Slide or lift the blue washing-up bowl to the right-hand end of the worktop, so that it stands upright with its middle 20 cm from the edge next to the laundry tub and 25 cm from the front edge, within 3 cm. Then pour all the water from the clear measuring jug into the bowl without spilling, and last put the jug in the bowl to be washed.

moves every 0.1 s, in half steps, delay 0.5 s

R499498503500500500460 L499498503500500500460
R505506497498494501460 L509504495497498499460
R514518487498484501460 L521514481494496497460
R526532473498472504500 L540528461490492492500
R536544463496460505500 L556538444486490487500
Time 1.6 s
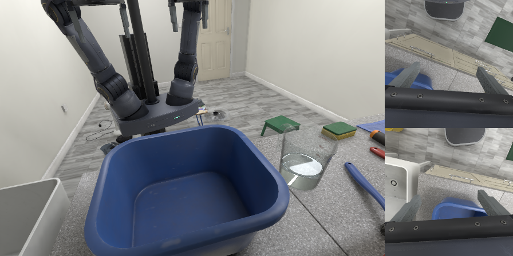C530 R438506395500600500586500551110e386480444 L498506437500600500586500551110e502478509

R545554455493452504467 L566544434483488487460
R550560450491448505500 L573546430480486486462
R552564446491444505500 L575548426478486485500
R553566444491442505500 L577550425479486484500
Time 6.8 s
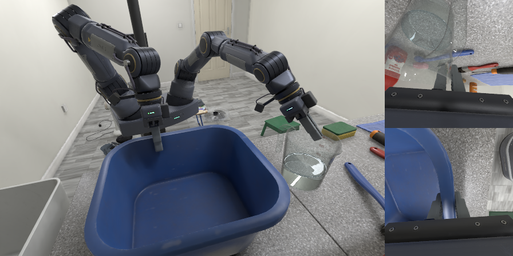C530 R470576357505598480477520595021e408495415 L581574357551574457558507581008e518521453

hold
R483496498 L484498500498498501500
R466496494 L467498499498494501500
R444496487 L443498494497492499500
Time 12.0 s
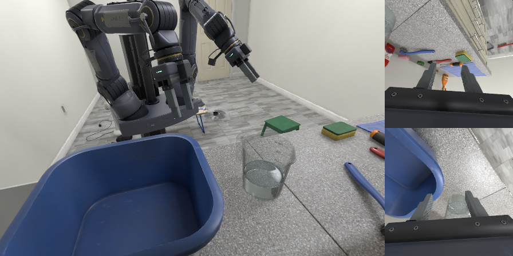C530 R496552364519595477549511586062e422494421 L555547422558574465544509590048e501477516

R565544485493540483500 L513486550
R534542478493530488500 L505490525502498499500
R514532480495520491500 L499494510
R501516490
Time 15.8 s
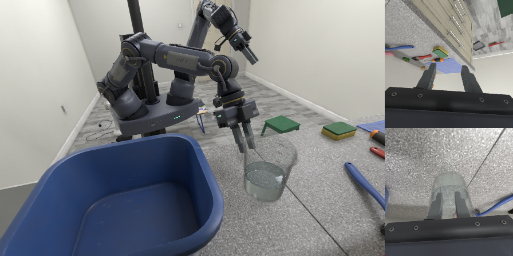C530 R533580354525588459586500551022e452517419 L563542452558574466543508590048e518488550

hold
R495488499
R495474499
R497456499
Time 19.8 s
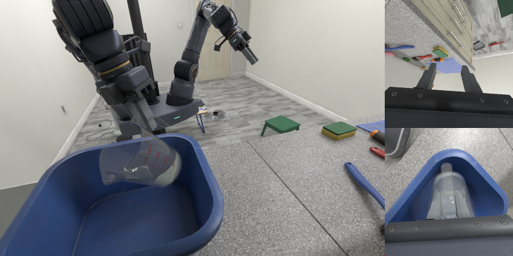C530 R470552339530595505582477447022e414508403 L563542452558574466543508590048e518489550

R487508489512508484500
R488506491509508483500
R487502494509506483500
R488498495509506483500
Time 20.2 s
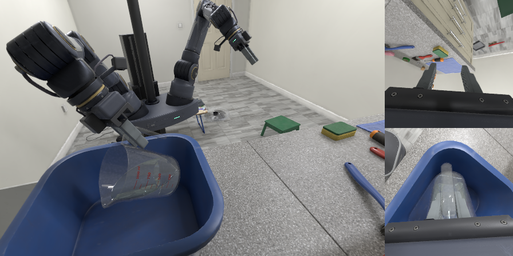C530 R466558335546588514572472437022e408514398 L562541452558574466543508590048e518489550

R490498494509506483500
R490498494509506483500
R490496494510506482500
R489494497510506482500
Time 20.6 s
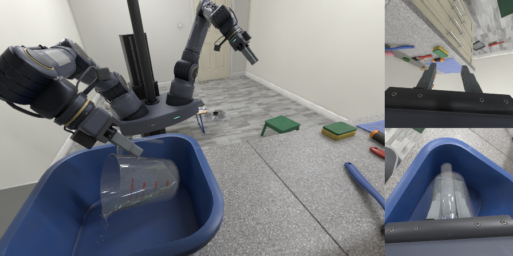C530 R464561332557580518565469431022e403518396 L563542452558574466543508590048e518489550

R489490497509504483500
R489488497509504483500
R492488498509504483500
R492488498509504483500
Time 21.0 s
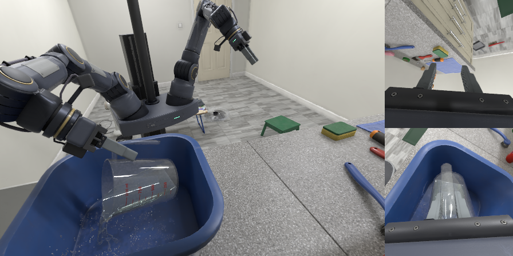C530 R462561331566572521559467426022e399521393 L562541452558574466543508590048e518489550

R492484498509504481500
R490482499510504478500
R490480499512504477500
R490478499513504474500
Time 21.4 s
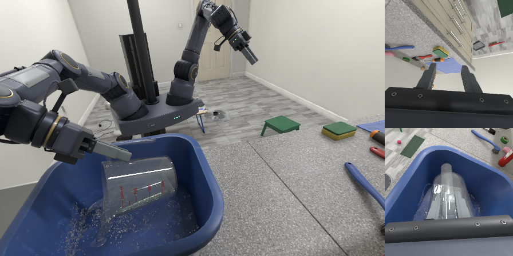C530 R460560330575561524552466422022e396525392 L562541452558574466543508590048e518489550

R490478499515504470500
R488476500516504468500
R488480500514504469500
R491484501513502471500
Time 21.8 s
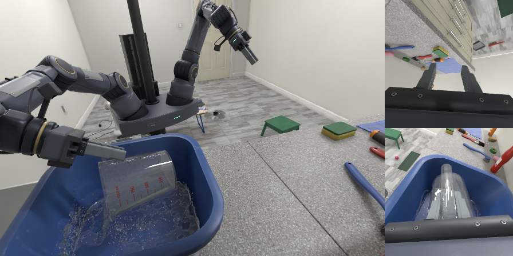C530 R458557329584548526545466418022e392528390 L562541452558574466543508590048e518489550

R494488501512502477500
R497492502507502484500
R497494502503502489500
R498494504501500495500
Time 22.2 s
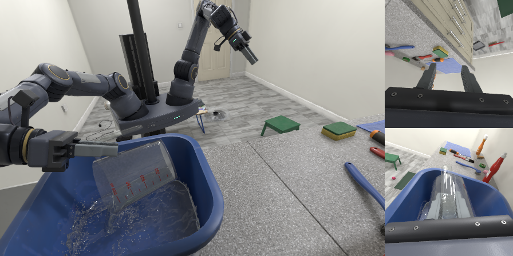C530 R456553328592527527535466413022e387533389 L562541452558574466543508590048e518489550

hold
hold
hold
hold
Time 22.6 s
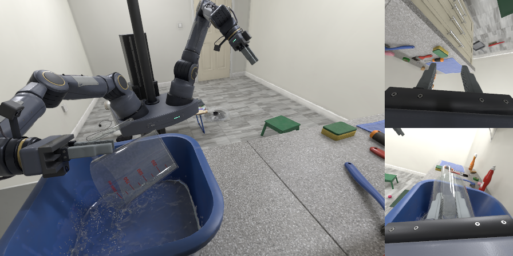C530 R455551328596511527529468410022e384536389 L562541452558574466543508590048e518489550

hold
R502498503
hold
R502498503
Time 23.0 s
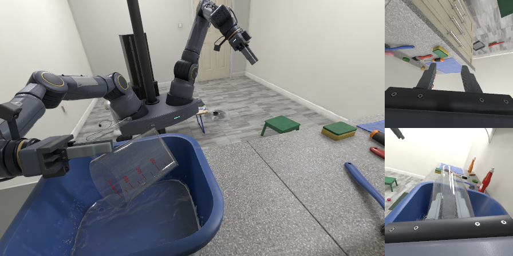C530 R455551328596510527529468410022e384536389 L562541452558574466543508590048e518489550

hold
hold
hold
hold
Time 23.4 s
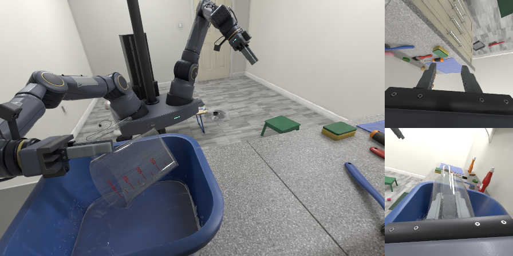C530 R455551328596510527529468410022e384536389 L562541452558574466543508590048e518489550

hold
hold
R502494503498500504500
R503490505494500510500
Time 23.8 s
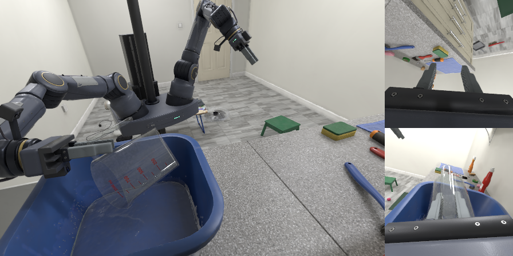C530 R455551328596510527529468410022e384536389 L562541452558574466543508590048e518489550

R504488507492502518500
R505492509488502523500
R508492509485502530500
R511494510484500532500
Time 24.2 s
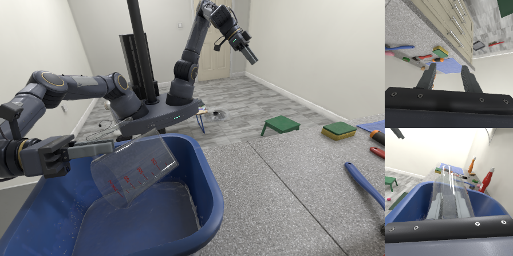C530 R455551328596510527529468410022e384536389 L562541452558574466543508590048e518489550

R511496510483500535500
R511498510483502535500
R511500510483502535500
R509502511483500535500
